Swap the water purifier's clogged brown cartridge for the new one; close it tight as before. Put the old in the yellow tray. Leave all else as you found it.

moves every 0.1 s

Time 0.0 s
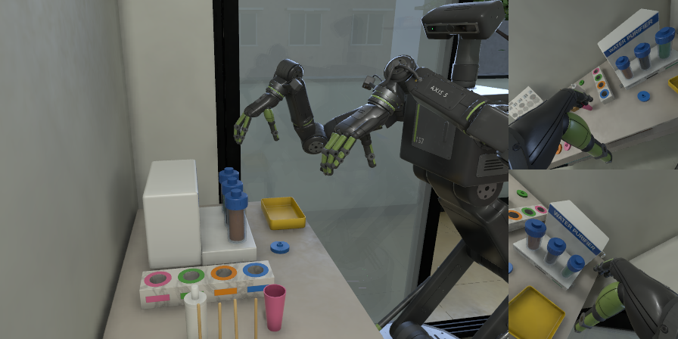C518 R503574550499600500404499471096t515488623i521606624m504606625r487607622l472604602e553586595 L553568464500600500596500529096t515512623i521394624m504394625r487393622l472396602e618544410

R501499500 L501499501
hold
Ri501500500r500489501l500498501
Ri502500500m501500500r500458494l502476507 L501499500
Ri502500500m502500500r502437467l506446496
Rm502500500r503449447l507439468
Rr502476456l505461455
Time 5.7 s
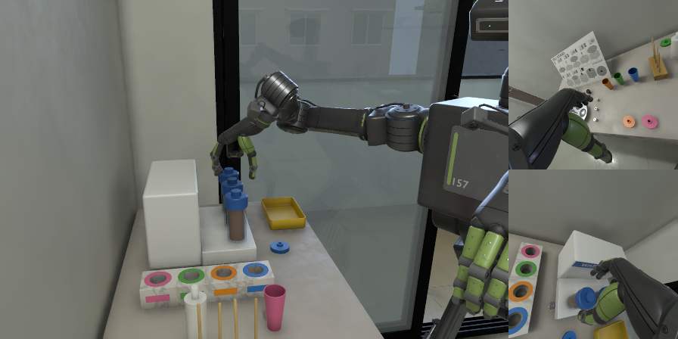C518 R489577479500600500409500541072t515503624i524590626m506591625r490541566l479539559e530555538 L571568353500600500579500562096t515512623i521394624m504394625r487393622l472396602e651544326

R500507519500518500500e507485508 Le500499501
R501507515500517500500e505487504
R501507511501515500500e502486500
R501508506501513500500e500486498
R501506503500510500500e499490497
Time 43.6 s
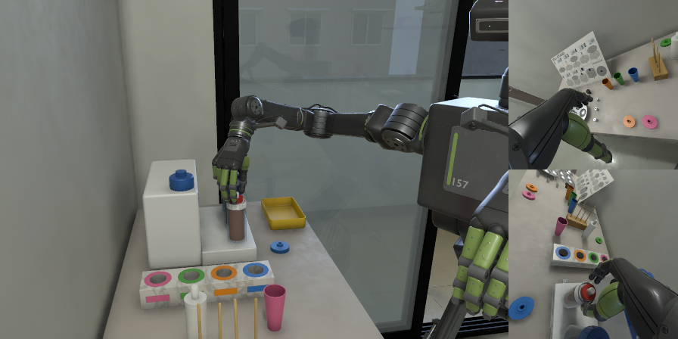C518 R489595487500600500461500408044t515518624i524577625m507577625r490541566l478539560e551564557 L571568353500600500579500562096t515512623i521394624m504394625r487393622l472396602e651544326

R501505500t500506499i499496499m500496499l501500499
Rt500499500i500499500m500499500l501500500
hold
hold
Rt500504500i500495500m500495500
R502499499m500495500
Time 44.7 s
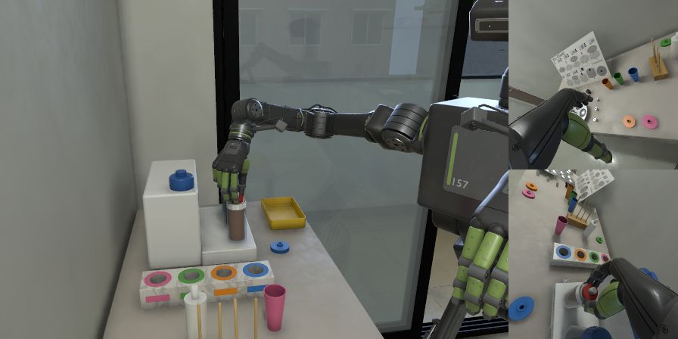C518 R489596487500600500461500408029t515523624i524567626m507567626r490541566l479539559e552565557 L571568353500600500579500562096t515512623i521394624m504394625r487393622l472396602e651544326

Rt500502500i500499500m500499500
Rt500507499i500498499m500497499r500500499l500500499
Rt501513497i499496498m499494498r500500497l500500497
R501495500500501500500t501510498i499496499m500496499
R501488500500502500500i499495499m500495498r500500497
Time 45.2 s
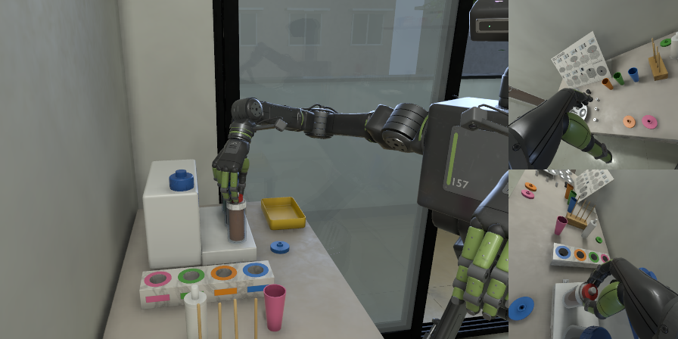C518 R489595487500600500460500408027t515524624i523567625m506567625r490541563l479539557e552565557 L571568353500600500579500562096t515512623i521394624m504394625r487393622l472396602e651544326

R501478500500504500500r500500497l501501498
R500467501500507500500t500509498m500494498l501501498
R497462506500509500500r500500497l501501498e493495496
R491465514500510500500t501510498l500500498e493496496
R483474523500511501500r500501497l500500498
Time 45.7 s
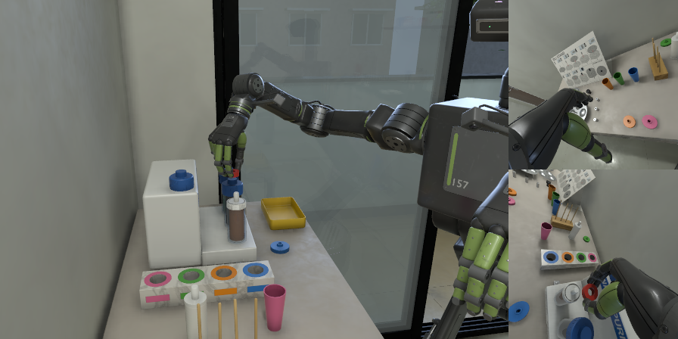C518 R486578491500600500447500415027t515524624i523566625m507567625r490541559l479540554e549562556 L571568353500600500579500562096t515512623i521394624m504394625r487393622l472396602e651544326

R475485532500511500500t501511498i500495499l500500498
R466493532500512500500r500501498l500501498
R457498523501512500500i499494499r500501498
R453500510501511501500t501513497i499494498m499493498l500501499
R452502498501510501500r499501499
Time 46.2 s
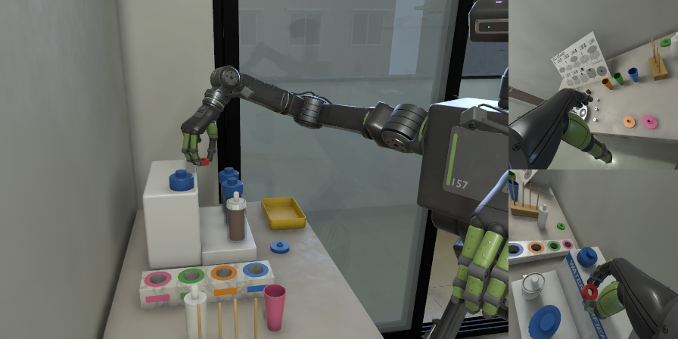C518 R467576503501600499431500428027t515524624i524566625m507567625r490542556l478541551e544555552 L571568354500600499579500562096t515512623i521394624m504394625r487393622l472396602e651544326

R460506492501510501500
R472512493501509501500
R485514496500507501500
R495512499500504501500
R501507500500502501500
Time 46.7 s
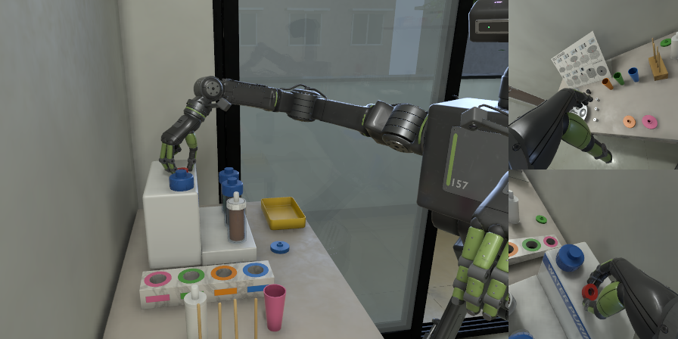C518 R453582501501600500422501438027t515524624i524566625m506566625r489542556l478542551e538549546 L571568353500600500579500562096t515512623i521394624m504394625r487393622l472396602e651544326

R502503499
hold
hold
hold
Rt500507499i500497500m500497499
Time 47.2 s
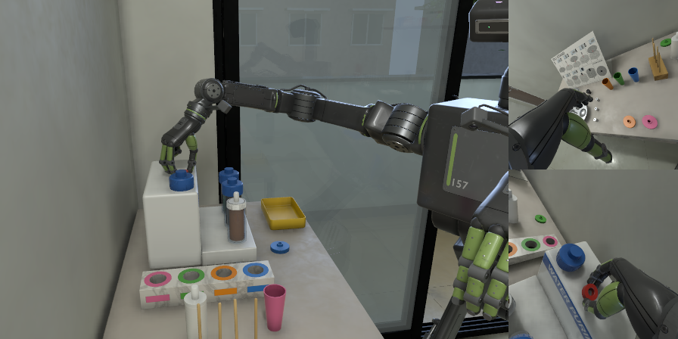C518 R453583500500600500421500438027t515524624i524566625m506566625r489542556l478542551e538549547 L571568353500600500579500562096t515512623i521394624m504394625r487393622l472396602e651544326

Rt499500500i500499500m500499500
R502498500500499500500t500498500i500502500m500502500
R502497500t500496500i500504500m500504500
R501492500t500494500i500509500m500509500r500499502l500499501
R502487500500501500500t500495500i500507500r501497503l500500503
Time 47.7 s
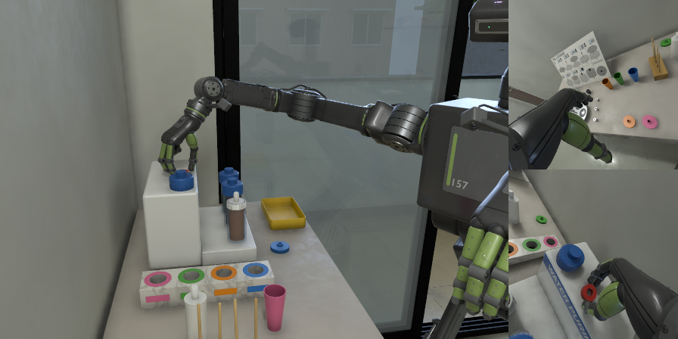C518 R453582500500600500422500438039t515519624i524572625m506573626r490542557l478541552e538549546 L571568353500600500579500562096t515512623i521394624m504394625r487393622l472396602e651544326

R507482501t500498500m500504500r500498506l500499503
R514480502r500499504l501497504
R526485505t500501500r500500503l501498505
R537490506r500500502
R544495504r500500502
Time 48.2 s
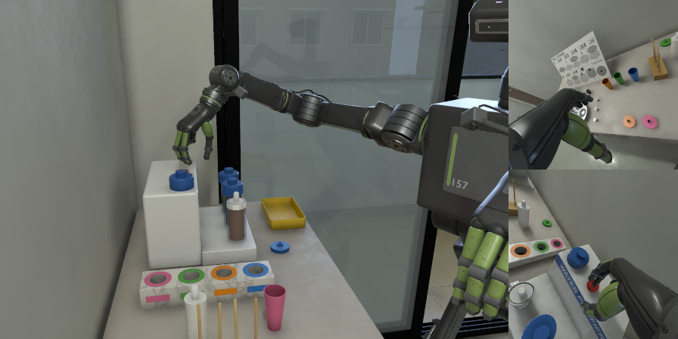C518 R463575502500600500421500438042t515518624i524575625m506575626r490540562l479539558e543553551 L571568353500600500579500562096t515512623i521394624m504394625r487393622l472396602e651544326

R547497497r500500502l500500502e520529513
R544499484r500500502
R539500472r500500502 L501500499
R532506469
R525511471
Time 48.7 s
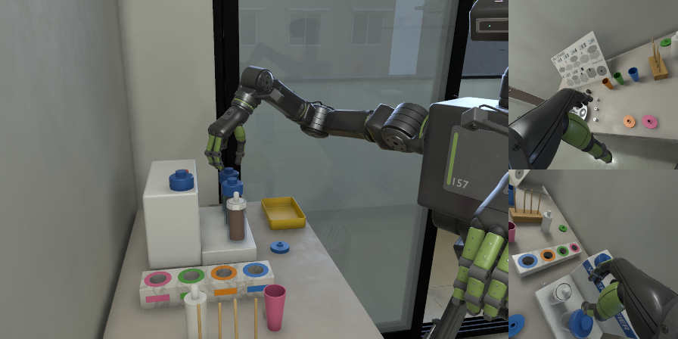C518 R484576493500600500421500438042t515518624i524575625m506575626r490540565l478539560e549563556 L571568353500600500579500562096t515512623i521394624m504394625r487393622l472396602e651544326

R517519479
R511524488e505508502
R506521494e505509502
R503513498e504507501
R502506499
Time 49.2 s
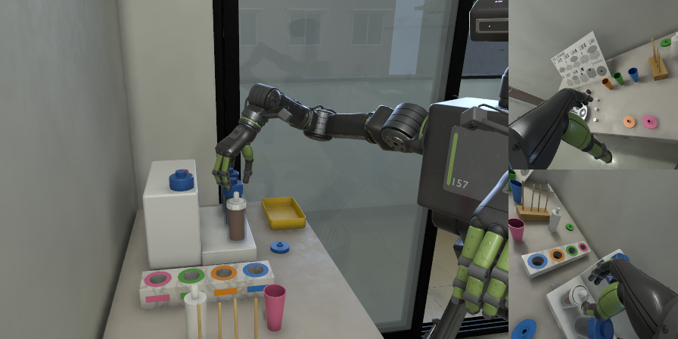C518 R489587487501600500421500438042t515518624i524575625m506575626r490540566l478539560e552566557 L571568353500600499579500562096t515512623i521394624m504394625r487393622l472396602e651544326

R501502499
hold
R501499500
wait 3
R502502500t500511500i500489500m500489500
R502506500t500505500i500498500m500497500l501500499
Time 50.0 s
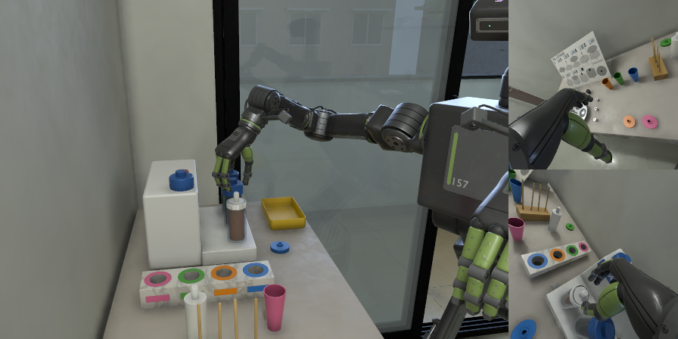C518 R489588487500600500421500438038t515520624i524573625m506573626r490540566l478539560e552566557 L571568353500600500579500562096t515512623i521394624m504394625r487393622l472396602e651544326

R502511500i500497500m500496500l501500500
R502514500t500504500i500496500m500495500
R502512500t500504500i500495500m500494500
R501508500t500505500i500495500
Rt500504499i499497499m500497499
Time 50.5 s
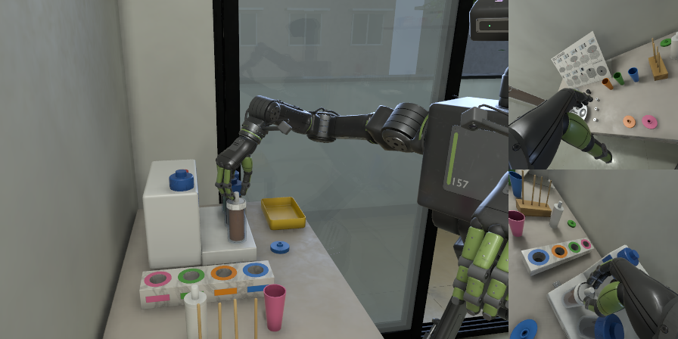C518 R489594487500600500421500438023t515527625i524566625m506565626r490540566l479539560e554568558 L571568353500600500579500562096t515512623i521394624m504394625r487393622l472396602e651544326

Rt501508498i499495499m500496498r500501498l500500498
Rt500501500i499500500m500501500r500500501l500501500
Rt500498501i500501501m500502501r500500501l500500501
Rt499501501i501497501m500497501l500500501
Rt500503500
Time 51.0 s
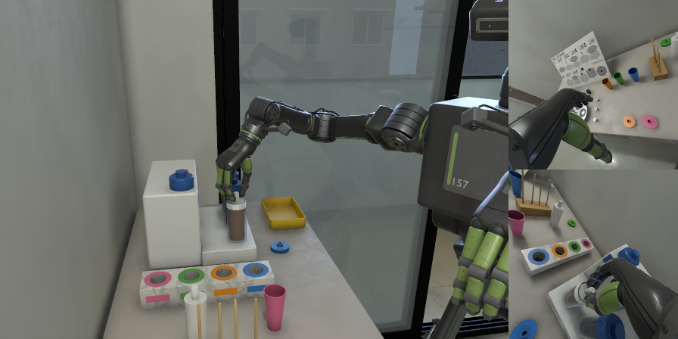C518 R489595487501600500421500438015t515532624i524562626m506562626r490540566l479539560e554568558 L571568353500600500579500562096t515512623i521394624m504394625r487393622l472396602e651544326

Rt500505500i500494500m500494500
Rt500505500i500493500m500495500
Ri500493500m500495500
Rt500501499i500498499m500499499
Rt501506498i499497498m500498498r500500499l500500499
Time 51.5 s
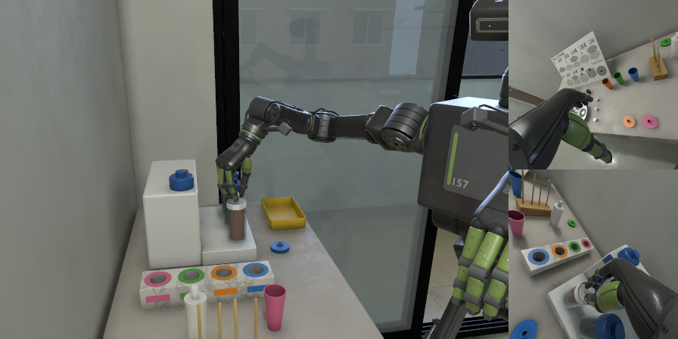C518 R489594487501600500421500438008t515534625i524556626m506557626r490540566l479539560e554568558 L571568353500600500579500562096t515512623i521394624m504394625r487393622l472396602e651544326

Rt501509497m500497498r500500497l501500497
Rt501508498
R502492500i499496499r500500497l501500497
R502484499r500500497l500500497
R501473499
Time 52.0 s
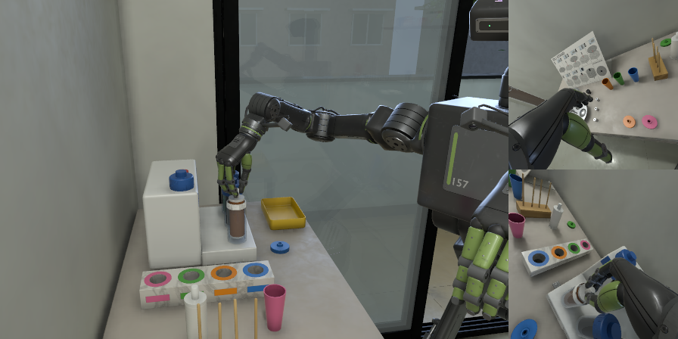C518 R489592487501600500421500438006t515536624i524556626m506557625r490540562l479539556e554567558 L571568353500600500579500562096t515512623i521394624m504394625r487393622l472396602e651544326

R501463500r500500497l500500498
R501455500e486488493
R501451499r500501498l500501498
R502453499
R503460501
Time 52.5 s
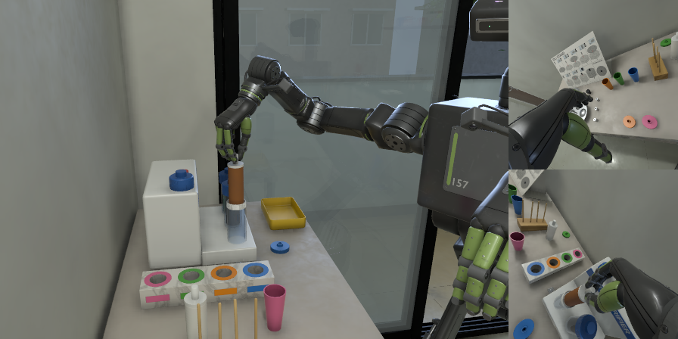C518 R489567487500600500421500438006t515535624i524556626m506557625r490541559l479540553e547559554 L571568353500600500579500562096t515512623i521394624m504394625r487393622l472396602e651544326

R507469508r500501499l500501499
R512476517
R519482528
R525487537r499501499
R528491542
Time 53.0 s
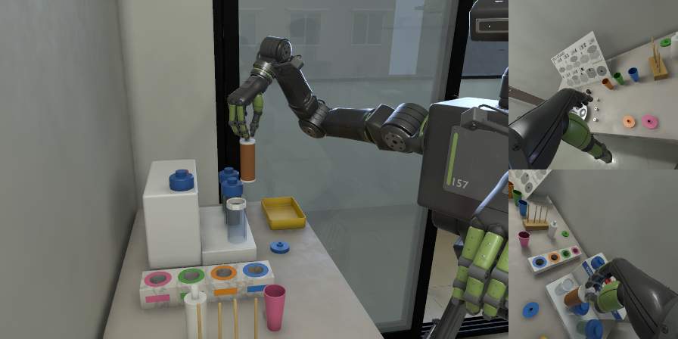C518 R498557501500600499421500438006t515535624i524556626m506557625r490542558l478541552e549562556 L571568353500600500579500562096t515512623i521394624m504394625r487393622l472396602e651544326

R529495544e522519511
R530498544e527515513
R530501544e531513514
R529506543e536512514
R528513542e545512515
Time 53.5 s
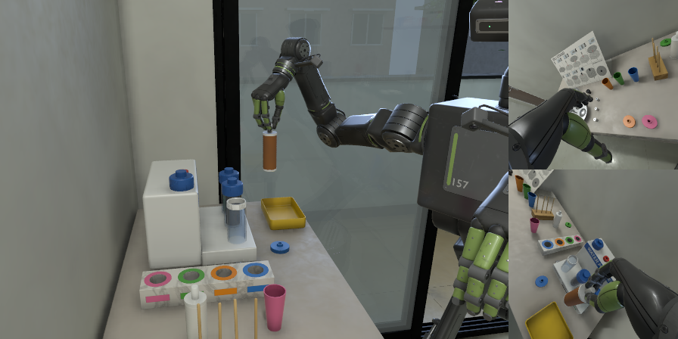C518 R513559525500600500421500438006t515535624i524556626m506557625r490542557l478541552e564571562 L571568353500600500579500562096t515512623i521394624m504394625r487393622l472396602e651544326

R525522538e554511514
R522530533500499500500e560509511
R518538525e557511505
R513543518e545518498
R508542511e530522493
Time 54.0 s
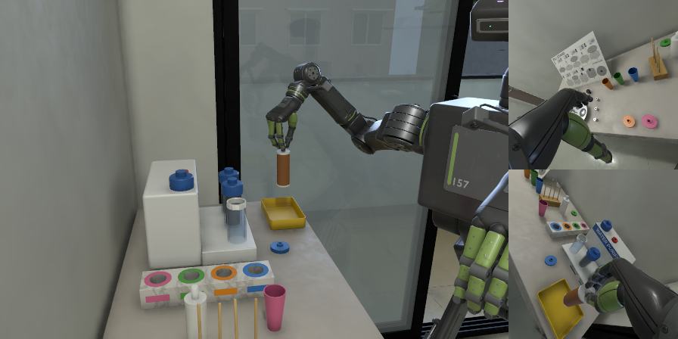C518 R522579540500600500422500438006t515535624i524556626m506557625r490542557l478541552e593578566 L571568354500600500579500562096t515512623i521394624m504394625r487393622l472396602e651544326

R504536505e521520492
R502526501
R501515499
R500507499
R500502499
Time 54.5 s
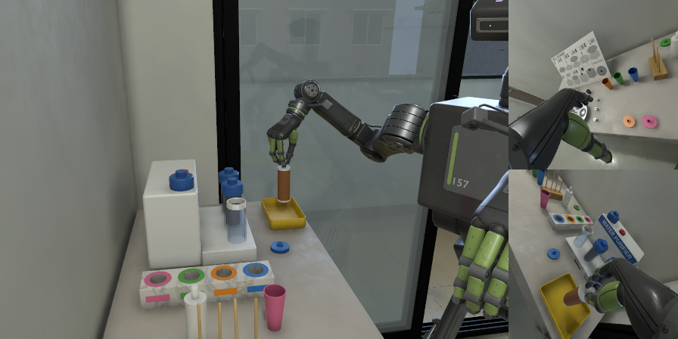C518 R523590541500600500422500438006t515535624i524556626m506557625r490542557l478541552e600584564 L571568354500600499579500562096t515512623i521394624m504394625r487393622l472396602e651544326

hold
R501499499
hold
hold
hold
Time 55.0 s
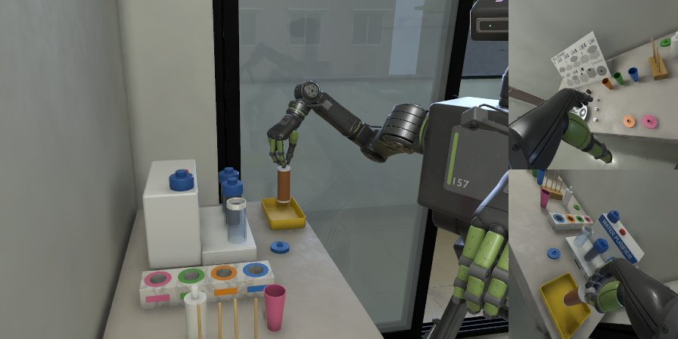C518 R523590541500600500422500438006t515535624i524556626m506557625r490542557l478541552e600585564 L571568354500600499579500562096t515512623i521394624m504394625r487393622l472396602e651544326

hold
hold
R500499499
hold
hold
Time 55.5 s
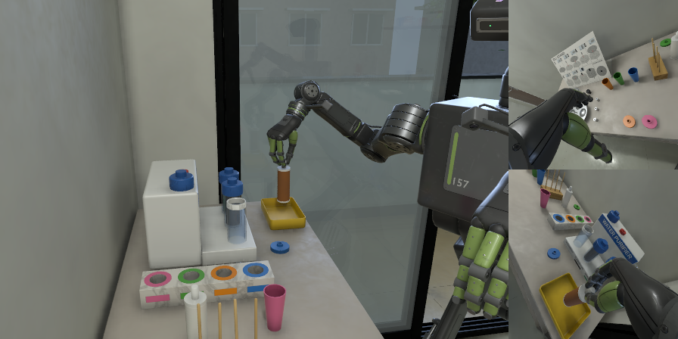C518 R523590541500600500422500438006t515535624i524556626m506557625r490542557l478541552e600585564 L571568354500600499579500562096t515512623i521394624m504394625r487393622l472396602e651544326

R500498498
hold
R500499499
R501504499
R501511499
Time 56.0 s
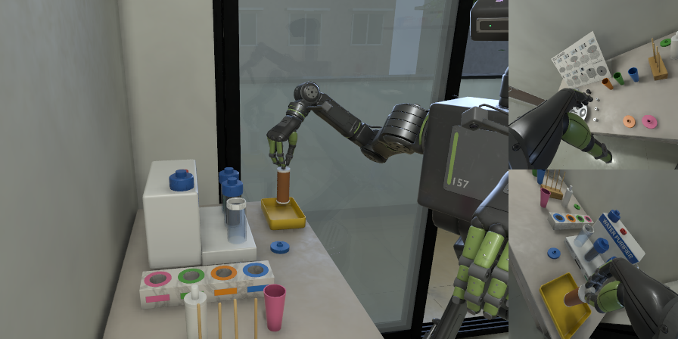C518 R523591541500600500422500438006t515535624i524556626m506557625r490542557l478541552e600585563 L571568354500600499579500562096t515512623i521394624m504394625r487393622l472396602e651544326

R501518499
R501522499e508512494
R500520500e507512494
R500515499e505508495
R500510499
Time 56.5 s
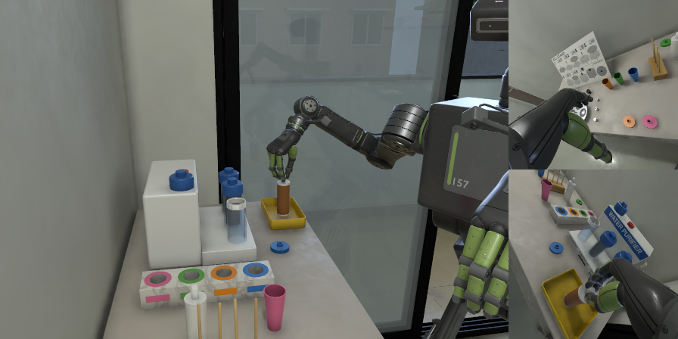C518 R523601541500600500422500438006t515535624i524556626m506557625r490542557l478541552e604590561 L571568354500600499579500562096t515512623i521394624m504394625r487393622l472396602e651544326

R501507499
R501503500
hold
R500499499
hold
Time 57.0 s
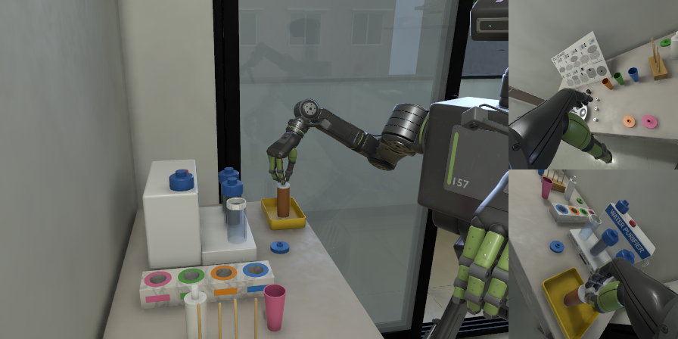C518 R523604541500600500422500438006t515535624i524556626m506557625r490542557l478541552e605590560 L571568354500600499579500562096t515512623i521394624m504394625r487393622l472396602e651544326

hold
R500499499
R500500499e505491504
R501501499e514472511
R501499499e499503499
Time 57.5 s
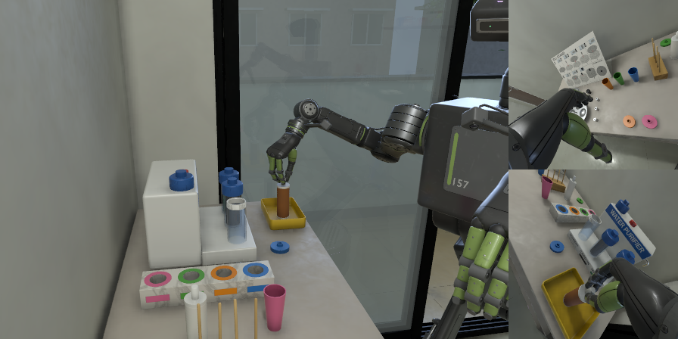C518 R523604541500600500422500438006t515535624i524556626m506557625r490542557l478541552e608585562 L571568353500600499579500562096t515512623i521394624m504394625r487393622l472396602e651544326

Re492517493
hold
R500499500
hold
hold
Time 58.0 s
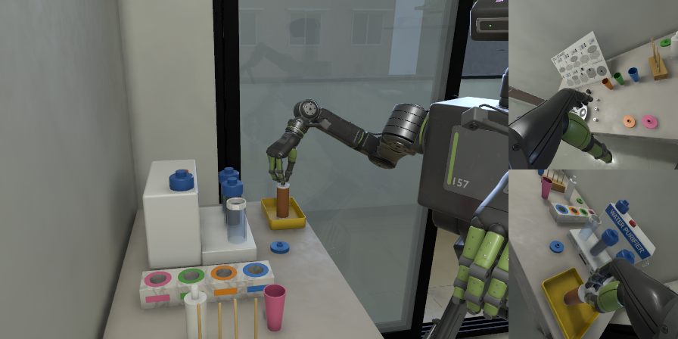C518 R523604541500600500422500438006t515535624i524556626m506557625r490542557l478541552e606589561 L571568353500600499579500562096t515512623i521394624m504394625r487393622l472396602e651544326

Rt501505499i499497499m500498499e503495502
R501499499500501500500t500502500i500499500m500499500
Rt500499500i500501500m500501500e505492503
R500497499t500497500i500503500m500503500
R500492499t500495500i500505500m500505500
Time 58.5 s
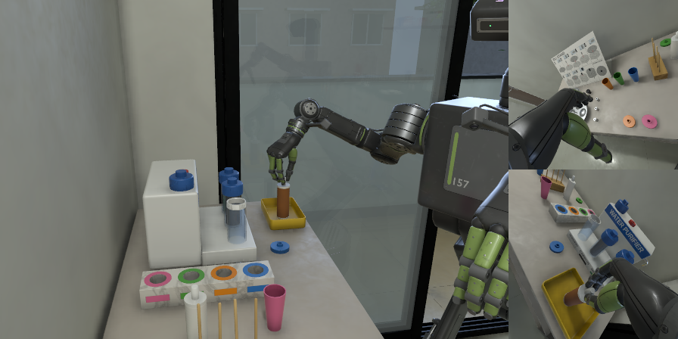C518 R523603541500600500421500438011t515533625i524558626m506559626r490542557l478541552e607586562 L571568353500600499579500562096t515512623i521394624m504394625r487393622l472396602e651544326

R500486499t500485499i499516499m500515499r500499504l500499503
R499481495t500489500m500513500
R497478489i500510500m500509500
R492479477i500503500m500502500r500500502l500500502
R488481464r500500502
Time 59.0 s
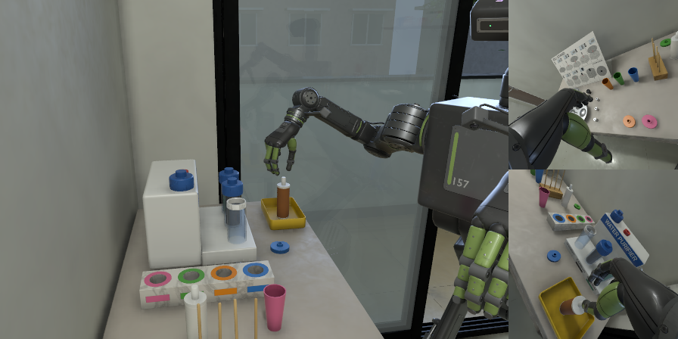C518 R521594536500600500421500438036t515521625i524573626m506573625r490541561l478540555e602581565 L571568354500600499579500562096t515512623i521394624m504394625r487393622l472396602e651544326

R485485455l501500502
R484490451r500500502e465488504
R483493450r500500502l501500502e463487503
R483494450r500500502e459485500
R484495450r500500502e456482497
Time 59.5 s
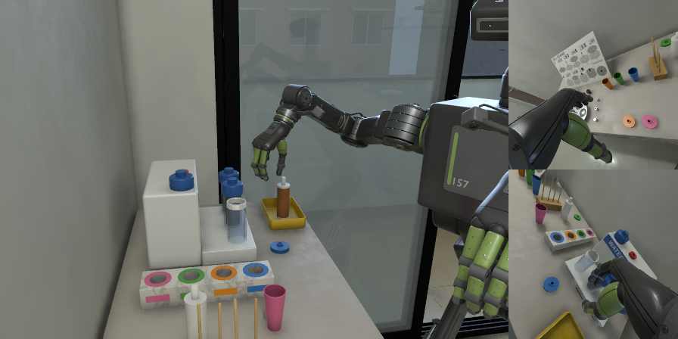C518 R512589510501600500421500438036t515521625i524573625m506572625r490541564l479540558e583574567 L571568353500600499579500562096t515512623i521394624m504394625r487393622l472396602e651544326

R484495449500500501500l500499501e455480495
R483497449r500499501e454478492
R483498450e453477487
R484498450e453476483
R484498450
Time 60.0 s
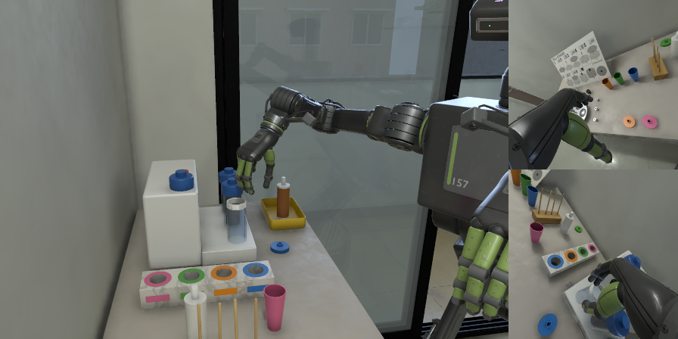C518 R503588483500600500421500438036t515521625i524573625m506572625r490540566l478539559e558561561 L571568353500600499579500562096t515512623i521394624m504394625r487393622l472396602e651544326

R484498450
R484498450
R484499450
R484499450
R484500450e466479459
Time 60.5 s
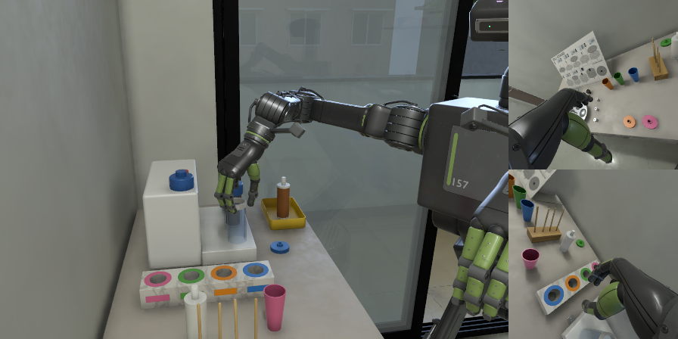C518 R492588452501600500421501438036t515521625i524573625m506572625r490540566l478539559e534549543 L571568353500600499579500562096t515512623i521394624m504394625r487393622l472396602e651544326

R484500451
R485499451
R485501451
R484501451
R484502450
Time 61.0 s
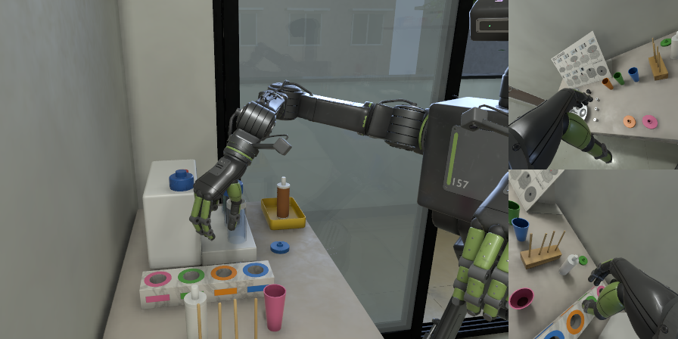C518 R483589425501600500421501438036t515521625i524573625m506572625r490540566l478539559e520541518 L571568353500600500579500562096t515512623i521394624m504394625r487393622l472396602e651544326

R484504451e486494448
R485505453e490496450
R486507458e493501454
R489508466e496504462
R493508479
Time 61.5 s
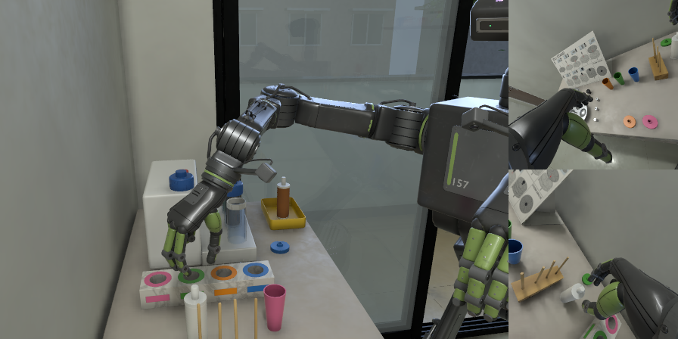C518 R476593403501600500421501438036t515521625i524573625m506572625r490540566l478539559e516541493 L571568353500600500579500562096t515512623i521394624m504394625r487393622l472396602e651544326

R496508490
R498505497
hold
R501500500
R501500500
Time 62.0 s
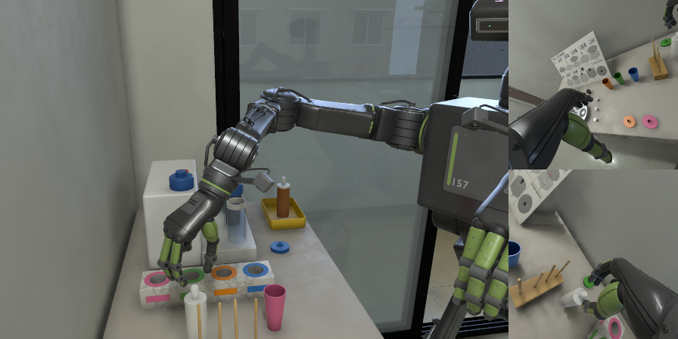C518 R475596400500600500421500438036t515521625i524573625m506572625r490540566l478539559e515542490 L571568353500600500579500562096t515512623i521394624m504394625r487393622l472396602e651544326

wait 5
R501498502
hold
hold
R501499501
hold
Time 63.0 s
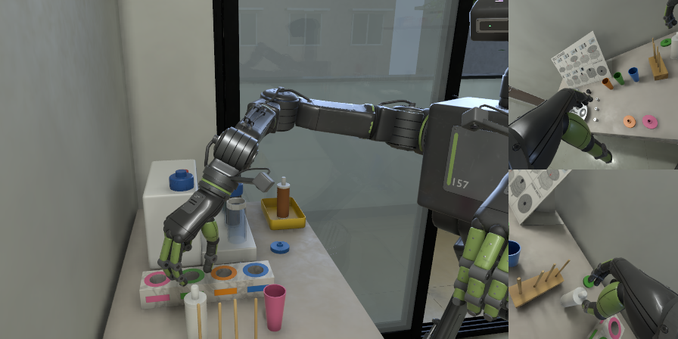C518 R475596401500600500421500438036t515521625i524573625m506572625r490540566l478539559e515542490 L571568353500600500579500562096t515512623i521394624m504394625r487393622l472396602e651544326

R501500501t500506500i500495500m500495500
R501503501
R501507502i500495500m500495500
R501513502t500504500i500495500m500496500
R501517501t500504499i500498500m500498500r500500499
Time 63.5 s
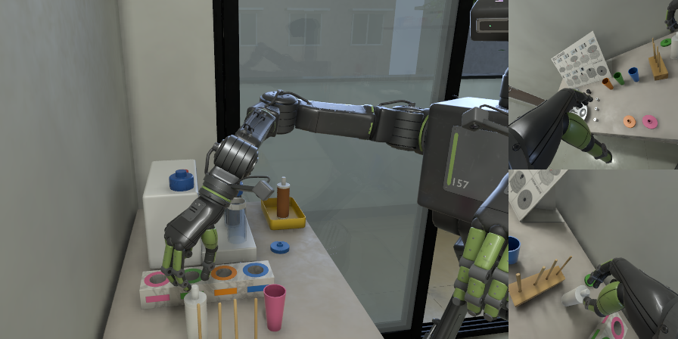C518 R475599401500600500421500438024t515527625i524567625m506566625r490540566l478539559e515544490 L571568353500600500579500562096t515512623i521394624m504394625r487393622l472396602e651544326

R501514501t500502500i500498500m500498500r501500500
R501510501t500504499i500498499m500498499r500500499
Rt500499500i500499500m500501500r500500501
Rt500499500m500500501
R501499500m500500501
Rm500499500
hold
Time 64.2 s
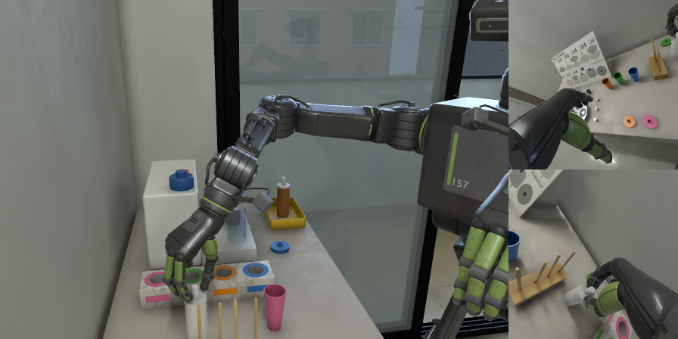C518 R475604401500600500421500438020t515529624i524564625m506564625r490540566l478539559e515546490 L571568353500600500579500562096t515512623i521394624m504394625r487393622l472396602e651544326

hold
Rt500504500i500495500m500495500
hold
Rt500504500i500495500m500495500
Rt500504500i500495500m500495500
Rt500504500i500495500m500495500
